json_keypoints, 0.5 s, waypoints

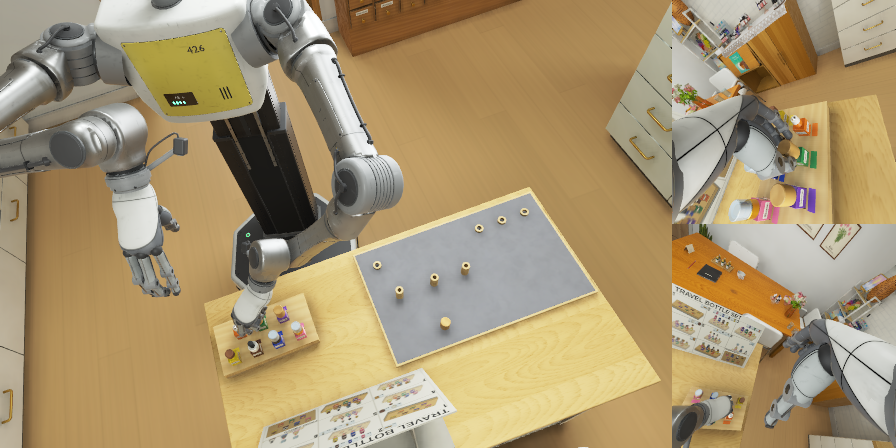R 562 10 548, 0 0 -100, 100 0 0, 104, tips 9 -10 133, 25 112 135, 7 113 135, -11 113 131. L 522 27 97, -1 0 -100, -75 66 1, 26, tips 15 -29 134, 27 -73 136, 6 -70 134, -11 -45 62. Base. Camera 951 365 1253, -51 -9 -86, 5 99 -13
{"right": {"points": [562.8, 9.8, 667.6, 500.6, 9.6, 547.7, 624.3, 9.6, 547.4], "thumb": [8.8, -10.0, 133.1], "index": [24.9, 112.2, 134.9], "middle": [6.5, 112.7, 135.3], "ring": [-11.4, 113.1, 131.3]}, "left": {"points": [522.7, 27.0, 216.5, 504.3, 42.2, 96.7, 539.0, 11.5, 96.4], "thumb": [15.1, -29.2, 133.9], "index": [26.8, -73.0, 135.6], "middle": [6.3, -70.4, 134.5], "ring": [-10.7, -45.1, 62.1]}, "base": [0.0, 0.0, 0.000]}

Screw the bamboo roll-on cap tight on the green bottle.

{"right": {"points": [562.5, 10.2, 667.7, 500.4, 9.9, 547.8, 624.1, 10.0, 547.5]}, "left": {"points": [522.1, 27.6, 216.8, 501.0, 19.7, 96.8, 542.7, 37.2, 96.8], "thumb": [15.0, -30.7, 134.4], "index": [25.9, -71.1, 135.6], "middle": [6.3, -70.3, 135.5], "ring": [-10.6, -43.4, 69.8]}}
